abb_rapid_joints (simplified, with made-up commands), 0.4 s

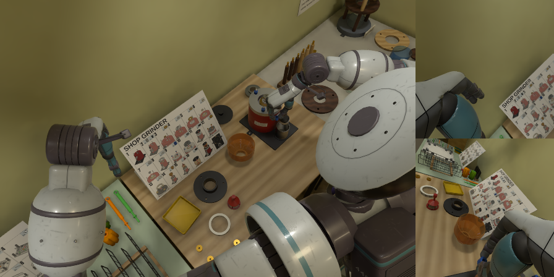R joints 85 64 -63 128 86 -60 -11, 547 -144 212, -1 1 -100, 35 94 1, 1, tips 22 43 153, 24 73 156, 9 56 78. L joints 33 83 33 124 86 -95 30, 517 480 509, 0 0 -100, -100 0 0, 119, tips 21 14 152, 30 -130 154, 6 -130 154. Torso joints 448. Base. Camera -4 361 1208, 51 -18 -85, -45 -89 -9
T_ROB_R: MoveAbsJ [84.6,63.9,-62.9,128.2,85.7,-60.1,-10.6], v10, fine, tool0;
T_ROB_R: g_MoveTo 0.7;
T_ROB_R: Set_thumb [22.1,43.3,153.1];
T_ROB_R: Set_index [23.8,72.7,156.0];
T_ROB_R: Set_middle [9.0,56.1,78.2];
T_ROB_L: MoveAbsJ [32.6,82.6,32.9,123.8,85.9,-95.1,29.8], v10, fine, tool0;
T_ROB_L: g_MoveTo 119.0;
T_ROB_L: Set_thumb [21.4,13.5,151.9];
T_ROB_L: Set_index [29.9,-129.6,153.6];
T_ROB_L: Set_middle [5.7,-130.1,154.5];
Set_torso [447.8];
Set_base [0.0,0.0,0.0];

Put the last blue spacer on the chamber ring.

T_ROB_R: MoveAbsJ [85.4,65.9,-60.1,122.0,80.7,-60.0,-0.2], v300, fine, tool0;
T_ROB_R: g_MoveTo 0.0;
T_ROB_R: Set_thumb [25.5,58.9,148.1];
T_ROB_R: Set_index [26.3,56.0,150.6];
T_ROB_R: Set_middle [9.0,56.1,78.1];
T_ROB_L: MoveAbsJ [32.6,82.7,32.9,123.8,85.9,-95.0,29.8], v10, fine, tool0;
Set_base [-0.1,-0.1,0.0];
